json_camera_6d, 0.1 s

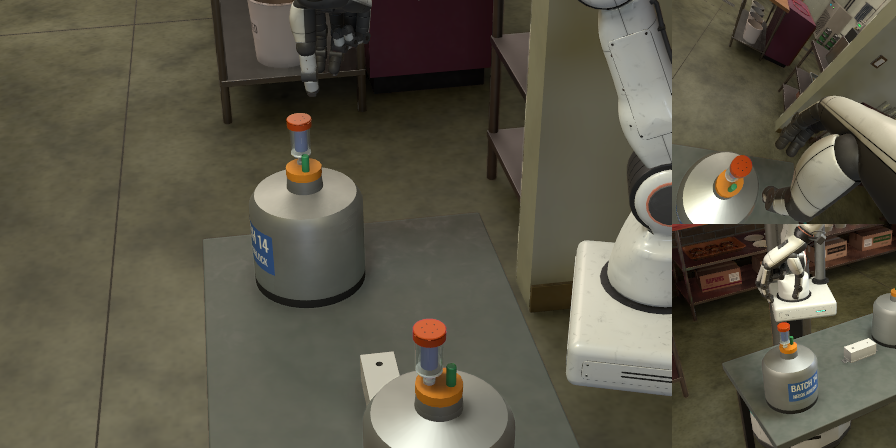R -26 -244 1806, 2 84 54, 27 -52 81, 60, tips 22 26 176, 34 107 178, 9 107 178, -14 57 94, -30 55 85. Base. Camera 1946, -4 -84 -54
{"arm": {"position": [-0.026, -0.244, 1.806], "rotation": [-0.962, -0.134, 0.239, 0.274, -0.523, 0.807], "gripper": 0.060, "thumb": [0.022, 0.026, 0.176], "index": [0.034, 0.107, 0.178], "middle": [0.009, 0.107, 0.178], "ring": [-0.014, 0.057, 0.094], "little": [-0.030, 0.055, 0.085]}, "base": [0.000, 0.000, 0.000]}

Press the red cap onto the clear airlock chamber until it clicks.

{"done": true}
